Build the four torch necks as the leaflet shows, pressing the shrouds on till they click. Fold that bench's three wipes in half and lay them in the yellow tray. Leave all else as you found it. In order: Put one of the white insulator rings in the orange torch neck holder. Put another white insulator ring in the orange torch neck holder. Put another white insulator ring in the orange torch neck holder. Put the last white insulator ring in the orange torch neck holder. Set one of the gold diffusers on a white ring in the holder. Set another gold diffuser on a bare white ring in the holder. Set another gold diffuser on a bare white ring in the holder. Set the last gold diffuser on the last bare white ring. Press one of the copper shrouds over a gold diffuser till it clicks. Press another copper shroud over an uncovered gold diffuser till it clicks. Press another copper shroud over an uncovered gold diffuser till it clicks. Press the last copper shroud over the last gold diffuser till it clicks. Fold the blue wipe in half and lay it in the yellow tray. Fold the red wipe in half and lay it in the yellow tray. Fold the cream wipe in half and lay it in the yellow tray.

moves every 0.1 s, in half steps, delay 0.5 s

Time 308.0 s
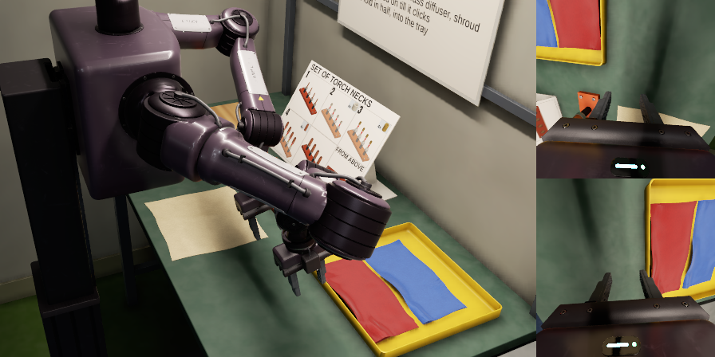C533 R522720493518598509588480542050e527621421 L501720538518598509412520458050e477619598

R444506573497500504500e507492619 L445504569499500504500e425484558
R446504572499500504500e495484617 L445504569497500504500
R445504569499500504500e485494603 L445506569497500504500e391500553
R445504569497500504500e477506593 L445506569497500504500e374514544
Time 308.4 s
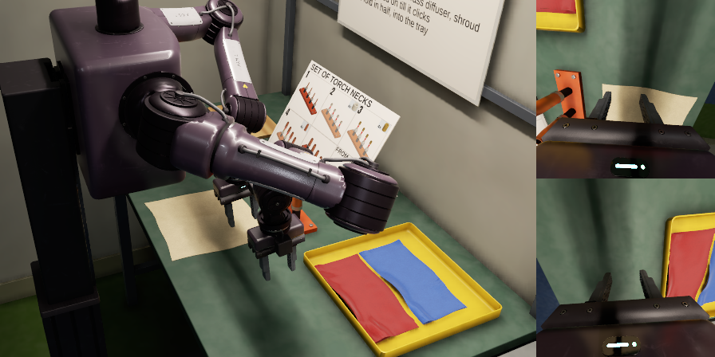C533 R507721505510599505590488543050e534626441 L486721550511599505410512457050e466618612

R445504569497500506500e471496594 L445506569499500506500e376510534
R445504569e466494587 L447504570499500506500e385500520
R447504568499500504500e462508574 L447504570499500506500e384496510
R450504562499500506500e460516562 L450504564499500504500
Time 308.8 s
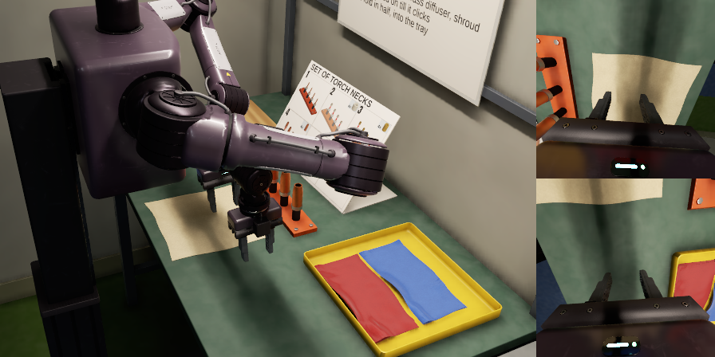C533 R495722521507600503590493543050e534626467 L474722566507600503410508457050e448615625

R455504557499500504500e462514554 L455504557499500504500
R466502543500500502500 L466504543
R477500526 L479502527
R487500514502500502500 L488500512
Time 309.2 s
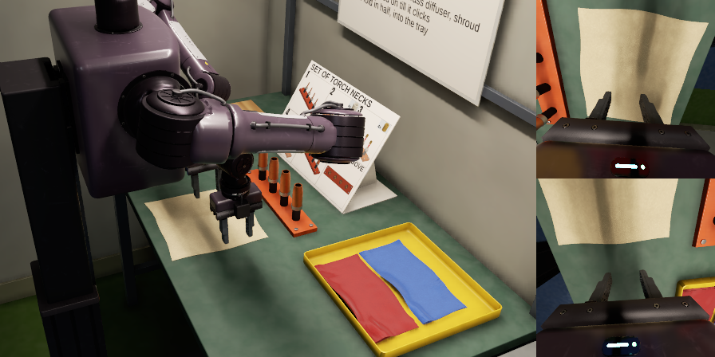C533 R483723538504600501590496543050e528626488 L462723583503600501410503457050e420616633

L495498503
hold
hold
hold
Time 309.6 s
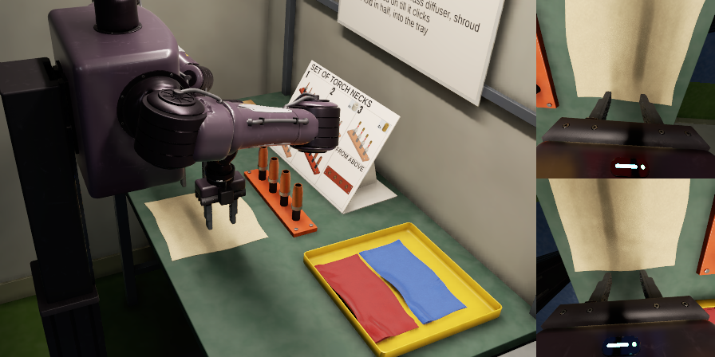C533 R473725550501600499590499543050e519629501 L452725596501600500410501457050e401615632

hold
hold
R501500496
hold
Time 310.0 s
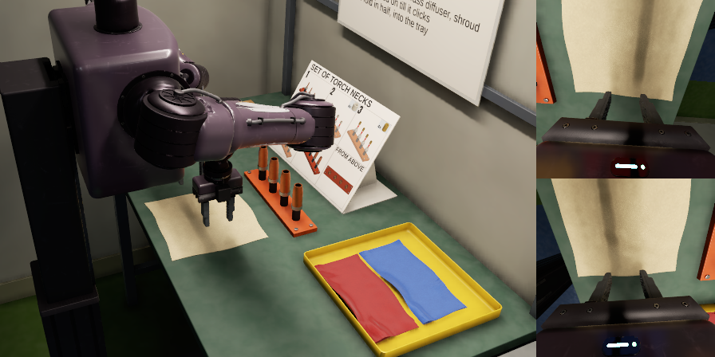C533 R472725552500600500590500543050e518629502 L451725598500600500410500457050e398614631

R501500496
hold
hold
R498506498 L498506498
R499516496 L499516496
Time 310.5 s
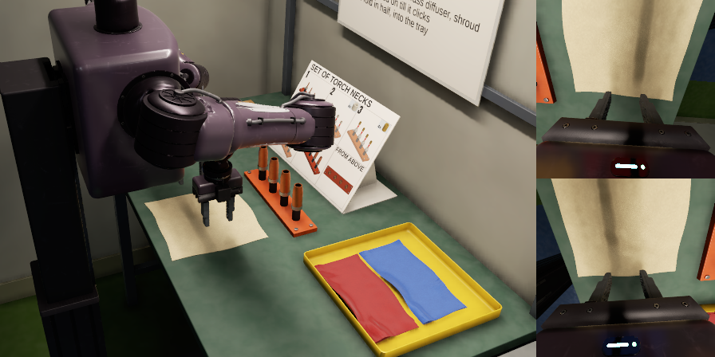C533 R472725552500600500590500543050e518629502 L450725598500600500410501457050e398614631

R499530496 L501530496
R501542496 L501542496
R499546496500502500500 L501546496
R499544494 L501544496e524522500
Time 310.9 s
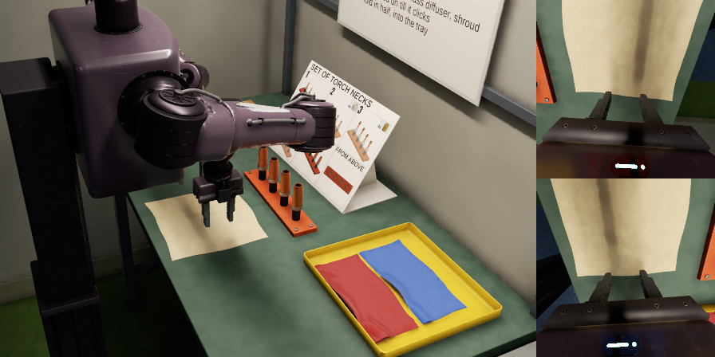C533 R472726552500600500590500543050e518630502 L450725598500600500410501457050e398614631

R499534496 L499534496498502500500e516518499
R499520496 L499520496e510510500
R496508497 L501506496500500500500e506504501
hold
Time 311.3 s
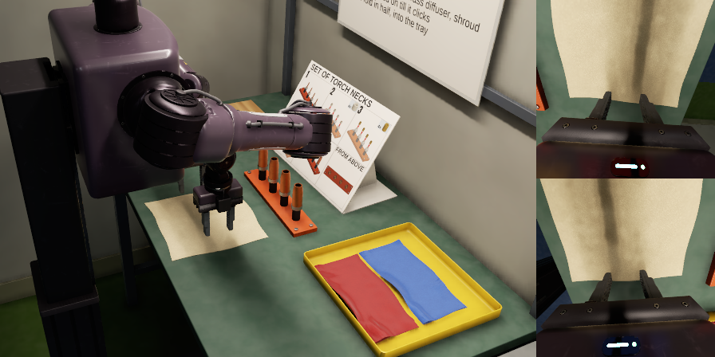C533 R472733552500600500590500543050e517633502 L451733597500600500410500457050e402616632

hold
hold
hold
hold
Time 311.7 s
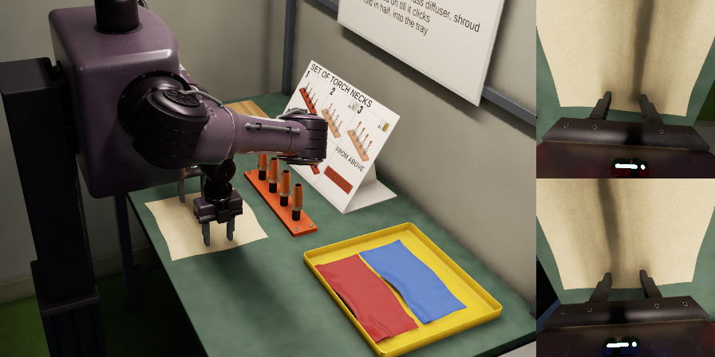C533 R472740551500600500591500542050e515637502 L451740597500600499409500458050e406620632

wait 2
R500500498 L499500496
R500504498 L499504496
R499508496 L500508498
R498508498 L500510498
R498508498 L498510498
L498508498
R498506498 L498506498
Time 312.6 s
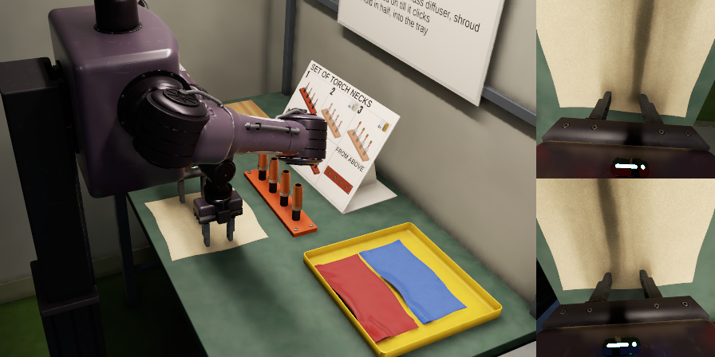C533 R472740552500600500591500542050e515637502 L451740597500600500409500458050e406620632

hold
hold
R498506498500500500490 L498506498500500500490
R498504498500500500490 L500504498500500500490
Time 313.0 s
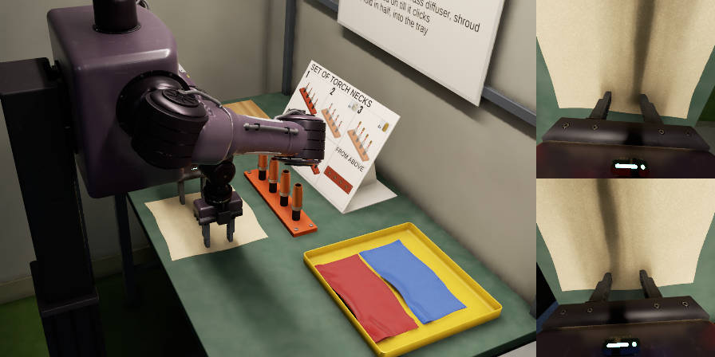C533 R472740552500600500591500542050e515637502 L451741597500600500409500458050e407621632

R498504498500500500490 L498502498500500500490
hold
R499502496502500500495
R499502496 L498504498
R499504496500500500494 L498504498500500500493
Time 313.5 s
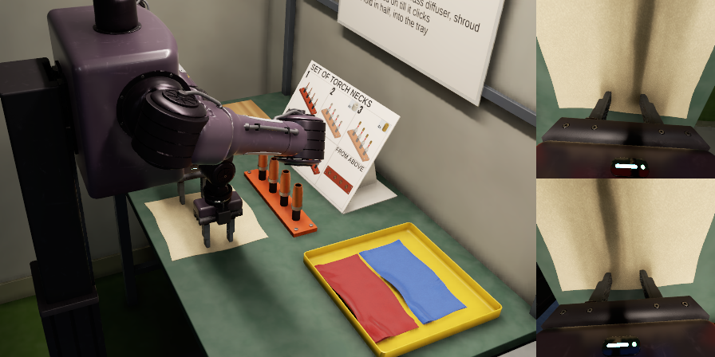C533 R472740552500600500591500542050e514637502 L451741597500600500409500458050e407621632

L498502498
L498502498500500500492
hold
R501504496500500500504 L498504498
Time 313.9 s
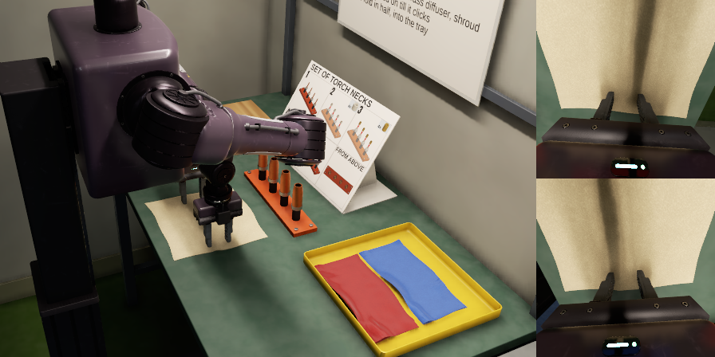C533 R472740552500600500591500542040e515637502 L451741597500600500409500458041e407621632

hold
R500506498500500500492 L498504498498500500493
L498502498
R500504498500500500491
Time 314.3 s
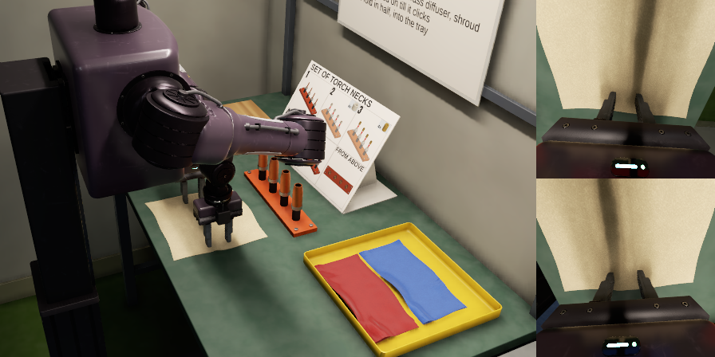C533 R472740552500600500591500542036e515637502 L451741597500600500409500458034e407621632

L498504498
R499504496500502500493 L498504498500500500492
hold
L496502497
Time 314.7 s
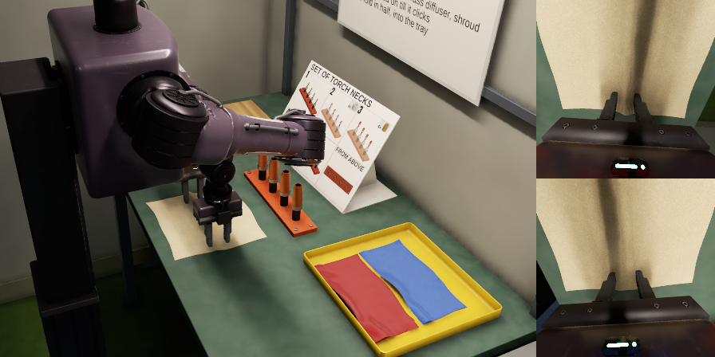C533 R472740552500600500591500542031e514637502 L451740597500600500409500458028e407621632

R499506496
R499506496500500500491 L498502498500500500492
R499504496
L496504497
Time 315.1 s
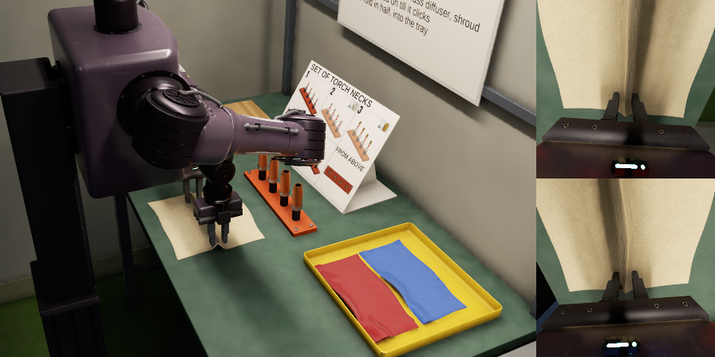C533 R472740552500600500591500542021e514637502 L451741597500600500409500458021e407621632

hold
R501506496500500500495 L496502497500500502495
hold
hold
R501504496 L498504498
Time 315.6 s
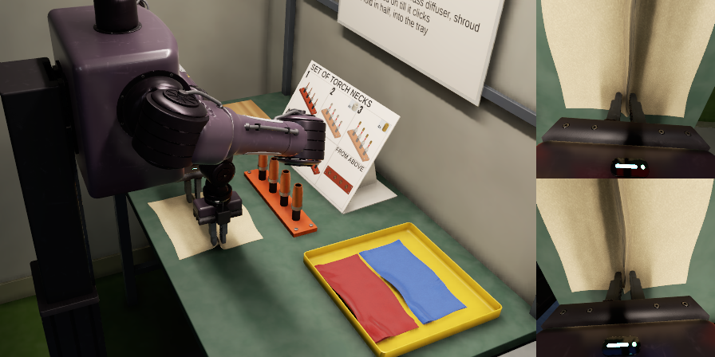C533 R472740552500600500591500542013e514637502 L451741597501600500409500458013e407621632

L498504498500500500495
R499504496500500500495
L496502497
R499506496
L496504497
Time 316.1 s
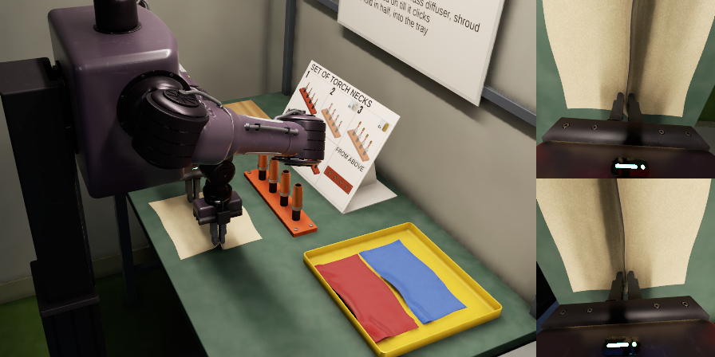C533 R472740552500600500591500542008e514637502 L451740597500600500409500458007e407621632

R499504496
hold
hold
R499496496 L496496497
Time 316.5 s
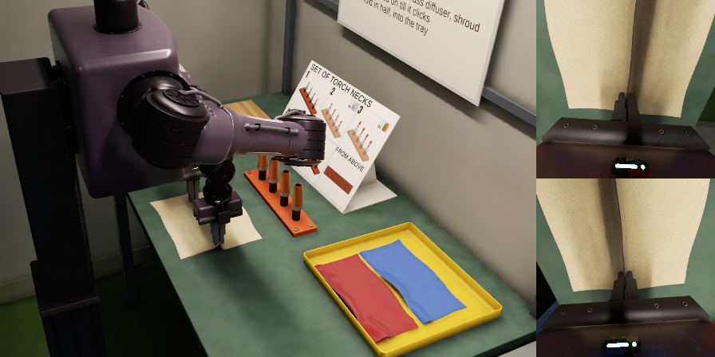C533 R472740552500600500591500542003e514638502 L451741597500600500409500458002e407621632

R499486496 L496484497
R500466498 L498464498
R500446498 L498448498
R499434496 L498434498
R499428496500498500500e514460502 L498428498
R500426498e512440510 L500426500
R500426498e510434512 L500426498
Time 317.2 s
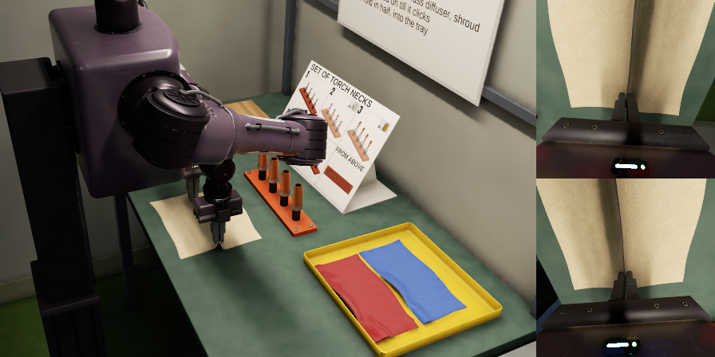C533 R472738552500600500591500542003e515637502 L451738597500600499409500458002e406620632

R501426496e508428510 L500428498502498500500
R503430492e507422505 L501430494
R511442484e511428496 L509440483
R519458471 L519456471
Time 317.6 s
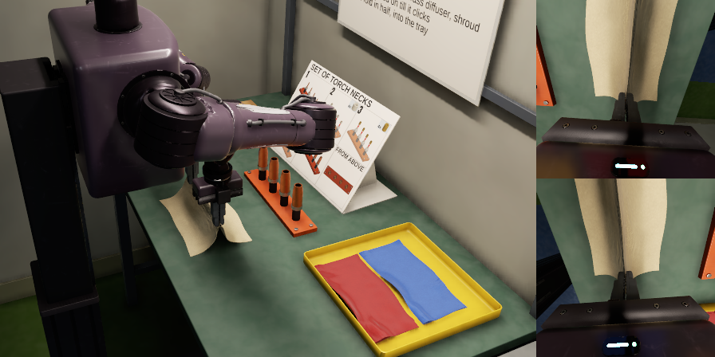C533 R472721552500600500590500543003e519626502 L451721597500600499409500458002e396614631

R532474459500500498500e524452466 L532472459
R542486449e526452458 L540486448500500500500
R545492441500500498500e527470450 L543492443500500498500
R544494439 L544494439
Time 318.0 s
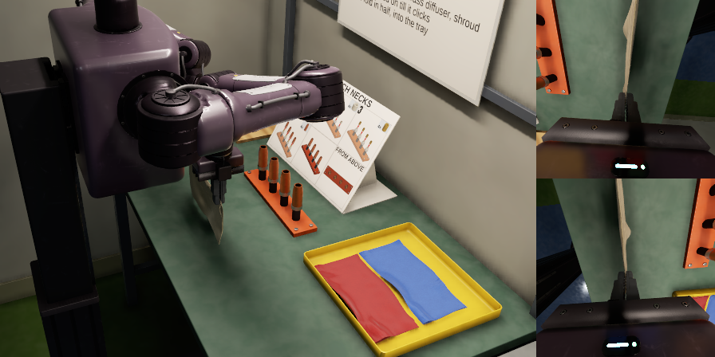C533 R473706550500600500590500543003e521610502 L452706596501600500410501457002e393612630

R544496439500500498500 L544496439502500498500e608498499
R544498439 L544496437e614482490
R546496439500500498500 L544496437500500498500e612472478
R546496439 L544498439e603476470
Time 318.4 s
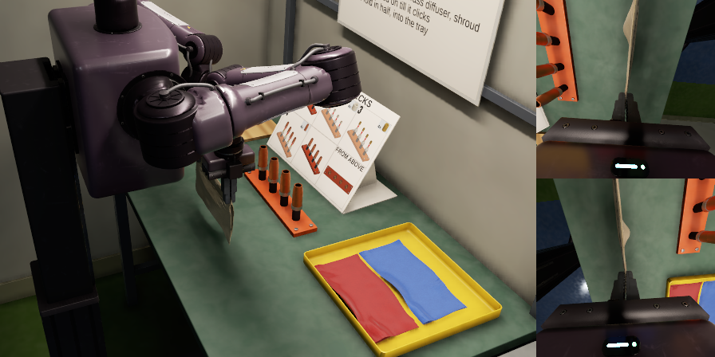C533 R480702542501600500590499543003e526602496 L459702587501600500410501457002e405612633

R544496439500500498500e517506416 L543496441500500498500e594482466
R546494439501500496500 L546494439501500496500e589472457
R546498439 L544496439e584478450
R546496439500500498500 L543496441e574494448
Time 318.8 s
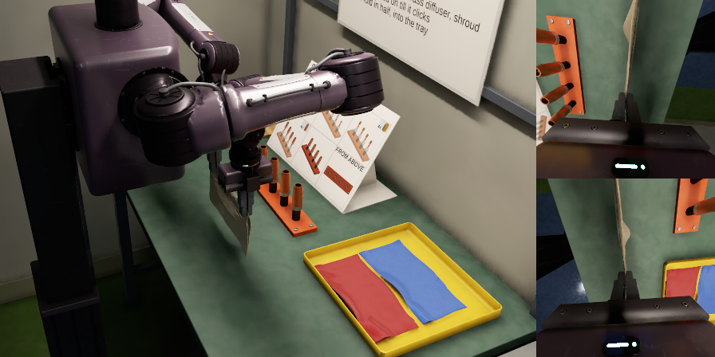C533 R491701528502600501590498543003e532599481 L470701573502600501410502457002e429610632

R544496439500500498500 L543496441500500498500e566498447
R545496441 L543494441e564482440
R545496441501500496500 L543494441501500496500e558480439
R545496441 L545496441
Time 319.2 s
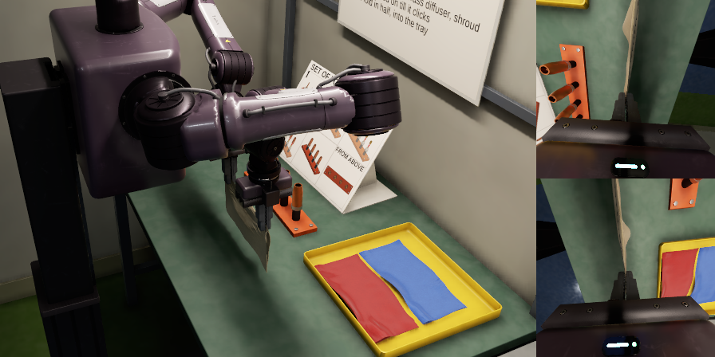C533 R501701515504600502590496543003e536598463 L480701560504600502410504457002e451605624

R547496443 L546496445500500498500
R550496450500500498500e471522422 L549496452502500498500
R556496461501500494500e473524434 L554498461503500494500
R563498469502500490500 L560498472504500491500
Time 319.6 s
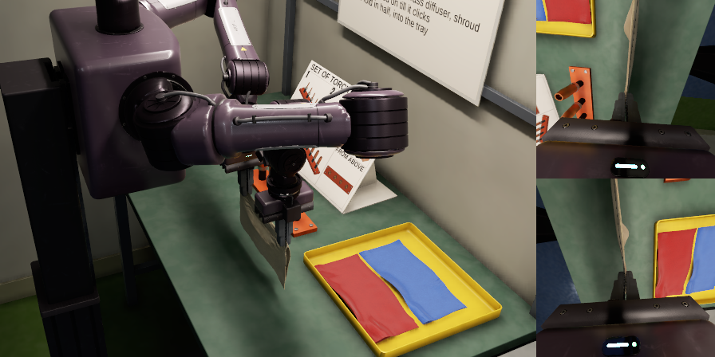C533 R512700502505600502590495543003e535596443 L490700547505600502410505457002e467602611

R569498480504500491500 L568498482504500491500
R572496487504500491500 L571498488504500491500
R574496487504500489500 L571496490504500489500
R574496487504500489500 L573496489504500489500
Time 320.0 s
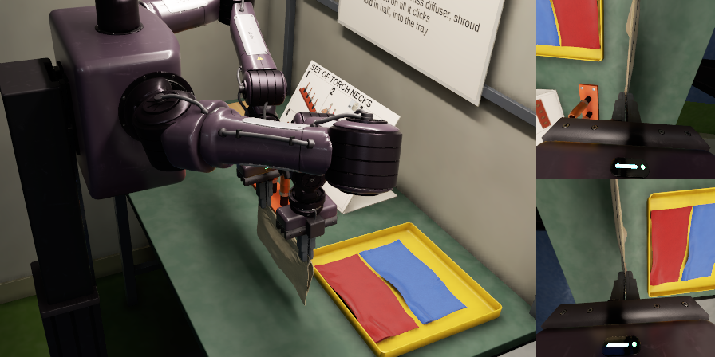C533 R523700490506600503590493543003e529598424 L502700535506600504410507457002e477601598

R574496487504500491500e491514484 L573498489506500491500e516496454
R573496489504500491500 L573498491506500491500
R570498492504500489500 L574496495504502489500
R571498501504500489500 L571498503504502489500
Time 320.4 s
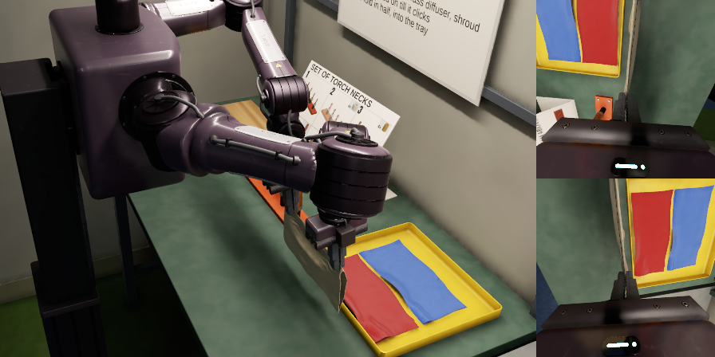C533 R539699485513599506589486543003e524601415 L517699530513599506411514457002e482601589

R569500510506500489500 L569502514504500487500
R569502521506500487500 L569504525506500487500
R568502529504502487500 L567504532506500487500
R567502534504502487500e522496536 L567504536506500487500
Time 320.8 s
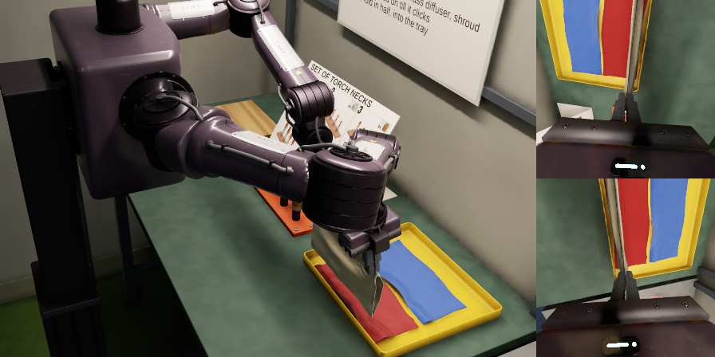C533 R558699482521597510588477542003e521603411 L537699527520597510412523458002e486601577

R565504536506500487500e523500539 L566504538506500487500
R567502534507500485500e522506536 L566502538506500487500e503526482
R567502534507500485500 L567502536507500485500e504538487
R565504534506500487500 L565506536506500487500e501542482
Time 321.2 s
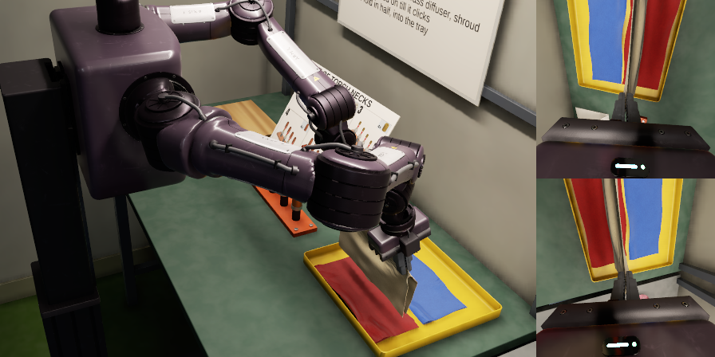C533 R574700486529595514585468541003e524604415 L553700531529595514415532459002e488603572

R557502531506500489500 L559504535504500489500e502536478
R548502527504500491500 L549502531504500489500e502530476
R531500520503500492500 L532500524504500491500e501524482
R518496513503500494500 L516500515503500494500e501518482
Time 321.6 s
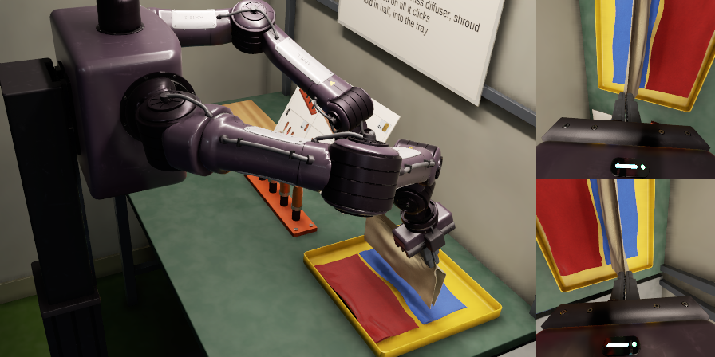C533 R588701493537591517582459539003e528604421 L566701538537591518417541461002e488606570

R505498505 L503498507e501512486
hold
L495498503
hold
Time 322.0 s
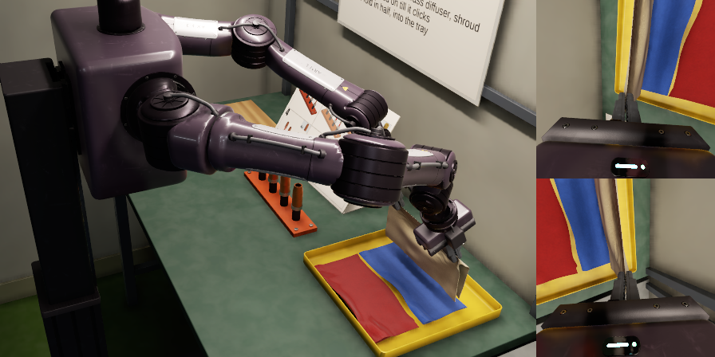C533 R602702500544587521579451538003e532606430 L580702545544587521421549462002e489614566

hold
hold
L493498503
R496496501 L491498504
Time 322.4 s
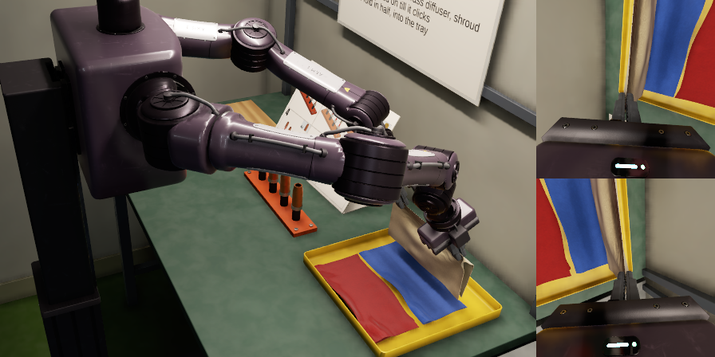C533 R603702500545587522578450537003e532607430 L581702545545587522422550463002e489615565

hold
L493498505
hold
L495498503
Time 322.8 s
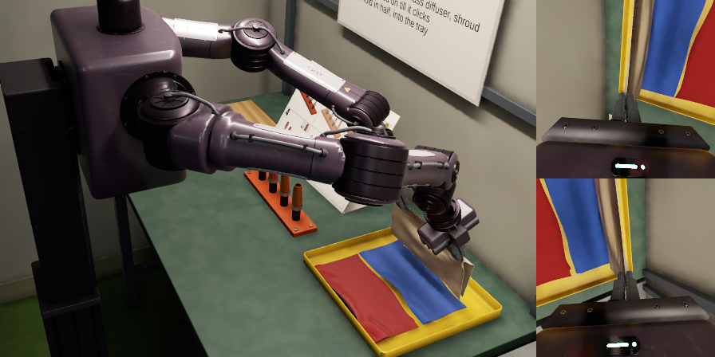C533 R603702500545587522578450537003e532607430 L581702545545587521422550463002e489615565

hold
hold
hold
hold
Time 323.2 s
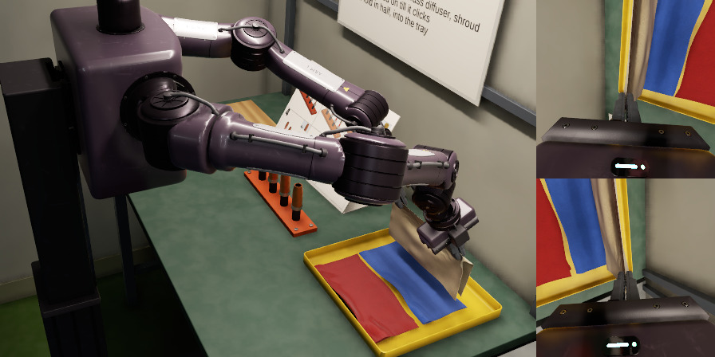C533 R603702501545587522578450537003e532607430 L581702546545587521422550463002e489615566

hold
hold
R496510499 L495508503
R496520499 L495518503
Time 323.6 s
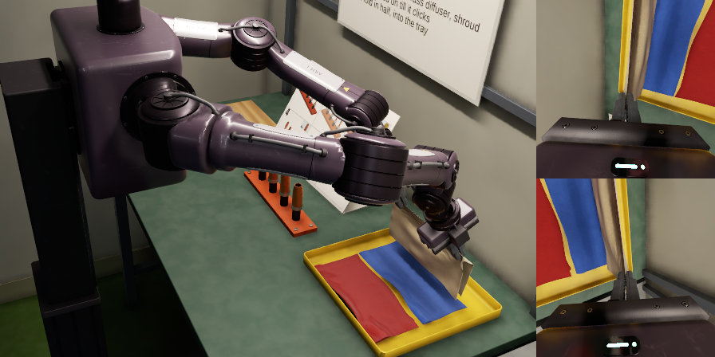C533 R603702501545587522578450537003e532607430 L581702546545587521422550463002e489615566

R494522497 L494522501
R491520496 L488520498
R483520493 L480518496
R477518490 L475520493
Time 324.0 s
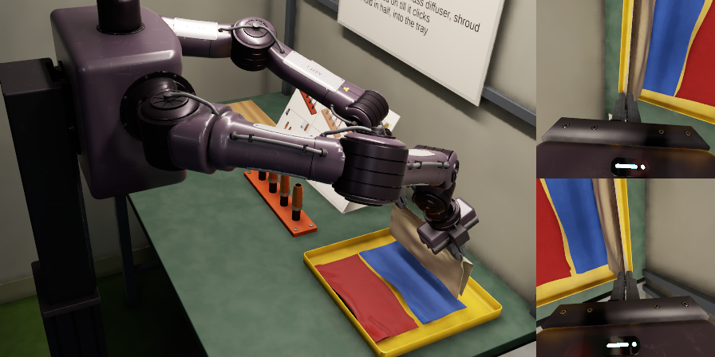C533 R603702501545587522578450537003e532607430 L581703546545587521422550463002e489615566

R475518489 L475520493
R477520490 L475520493
R478520488 L477518494
R478520488 L475520491
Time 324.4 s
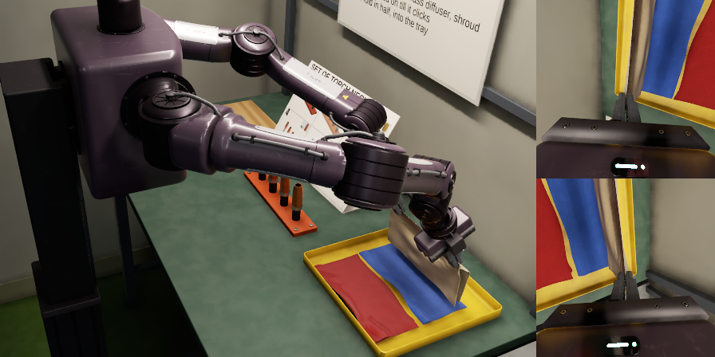C533 R601708500545587522578450537003e533609431 L580708545545587521422550463002e489618565

R477518490 L475520491
R477518490 L475518493
R477518490 L475518493
R477518490 L475520493
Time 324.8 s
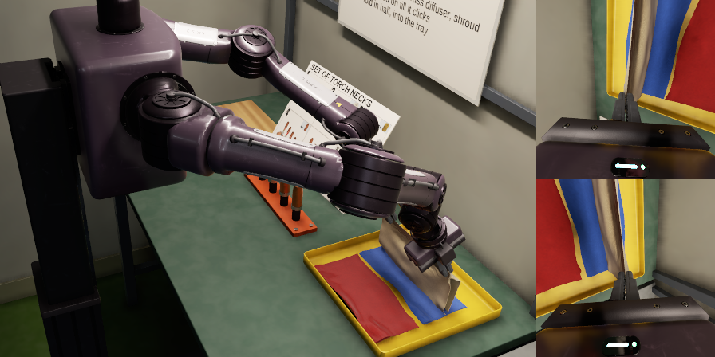C533 R597712498545587522578450537003e532611429 L575713543545587521422550463002e488620567

R477520490 L475520491
R478518488 L477518492
R478518488 L477518492
R477518490 L475518493
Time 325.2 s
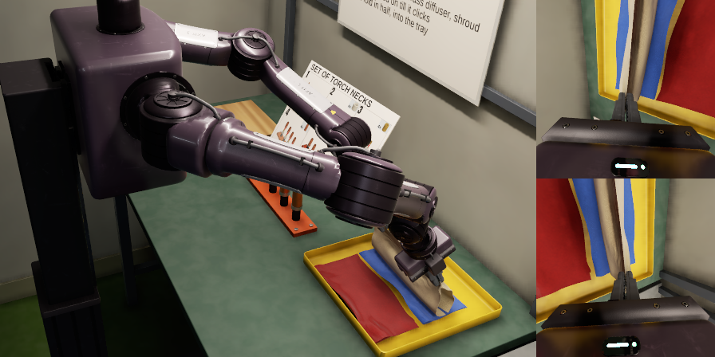C533 R592717496545587522578450537003e531613426 L571717541545587521422550463002e488622569

R477518490e495516493 L475518493
R477518490e493518493 L477518494e496520499
R477518490 L477518492e494524499
R479516490 L477518492
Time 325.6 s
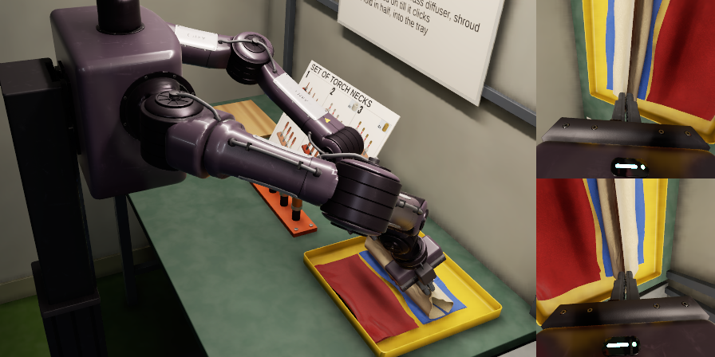C533 R588722493545587522578450537003e530614424 L566722539545587521422550463002e487624569

R477518490 L477518492
R479518490 L475518493
R478518488 L477516494
R478516488 L477516492
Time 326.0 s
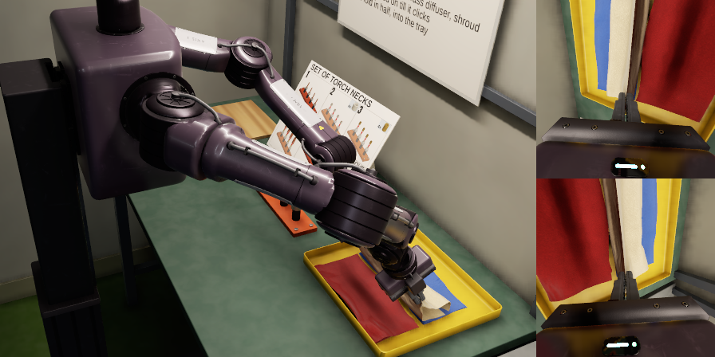C533 R583726491545587522578450537003e528617422 L562726537545587521422550463002e486627570

R481514491 L477516492
R483512493 L481514494
R485510493 L486510498
R491504496 L488506500
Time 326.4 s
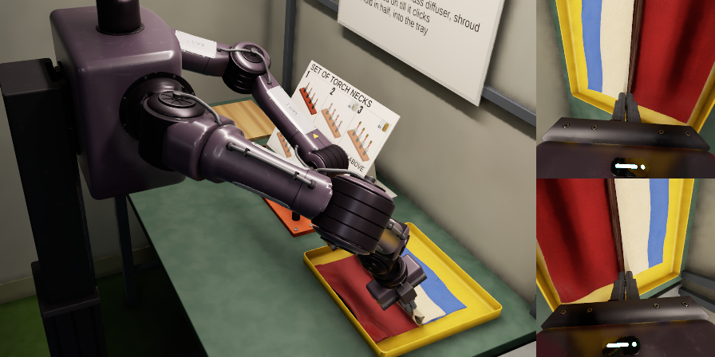C533 R579731489545587522578450537003e527619420 L557731534545587521422550463002e485630570

R496500499
hold
R498498500
hold
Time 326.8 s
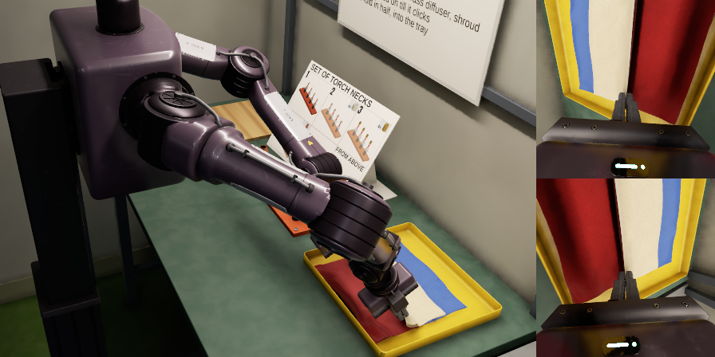C533 R575734487545587522578450537003e526621419 L553734532545587521422550463002e485633570

hold
R498498498498500500514 L498498502500500500514
hold
hold
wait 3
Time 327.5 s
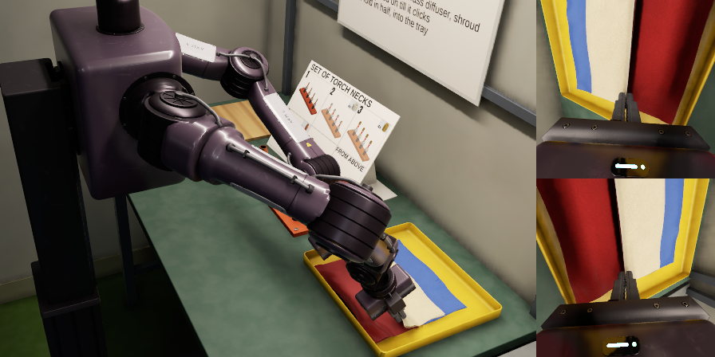C533 R574735487545587522578450537003e526621419 L552735532545587521422550463002e484633570

R498496502 L496496499
R494494501 L492494497
R488490498 L489490496
R485486495 L485486495
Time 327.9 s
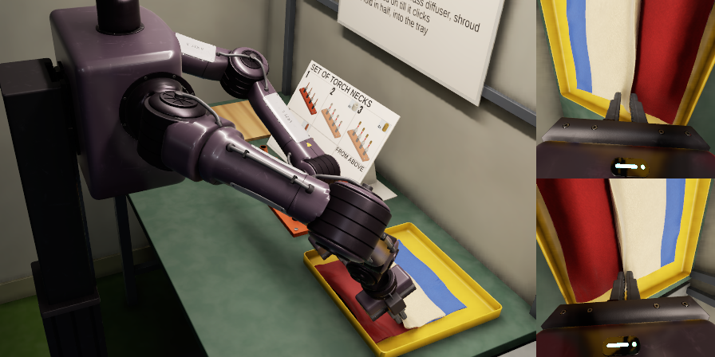C533 R574735486545587521578450538011e526621419 L552735532545587521422550463016e484633570

R481478493500500500508 L481480494500500500508
R477468490500500502500 L477468490500500502500
R472458487497500504524 L474458489499500504524e505478507
R468448486497500508500 L468448488497500508500e506472509
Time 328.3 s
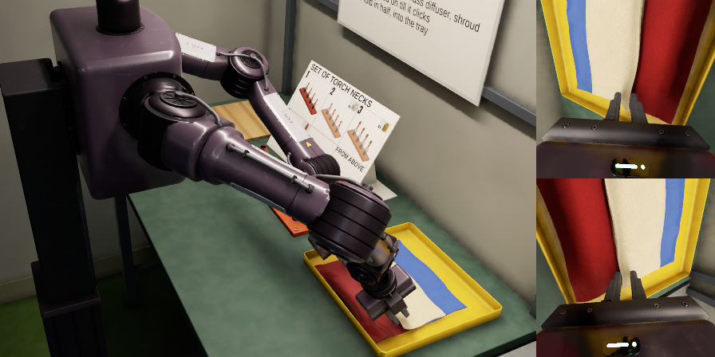C533 R574735486545587521578450538017e526621418 L552735532545587521422550463016e484633570

R466440486496500511540 L464440483494500513540
R462436485493500515528 L460436483493500515540
R458434482491500517538 L458434482493498517540
R455434480491500517500 L457436480493498517537e505464505
